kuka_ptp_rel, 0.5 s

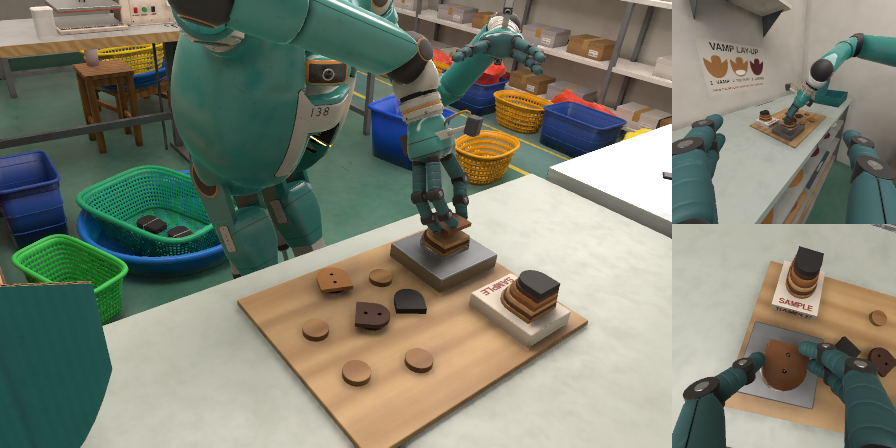R joints 115 73 -100 121 -117 69 -8, 535 -228 91, 51 -13 -85, -3 -99 13, 40, tips 0 -29 145, 12 23 146, -12 33 146. L joints 33 29 17 127 -84 72 -122, 435 124 233, 33 -94 -7, -94 -33 -4, 126, tips 0 75 145, 12 -74 147, -12 -74 147. Torso joints 443. Base. Camera 781 -884 482, -48 70 -52, 81 59 5

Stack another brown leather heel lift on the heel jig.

R: PTP_REL {A1 -1.91, A2 -0.59, A3 -0.47, A4 -0.13, A5 -2.34, A6 -0.78, A7 1.25}
R: GRIP(48.6)
R: SET_thumb({thumb_x 0.0, thumb_y -6.6, thumb_z 0.1})
R: SET_index({index_x 0.0, index_y 5.8, index_z 0.6})
R: SET_middle({middle_x 0.0, middle_y 7.4, middle_z 0.9})
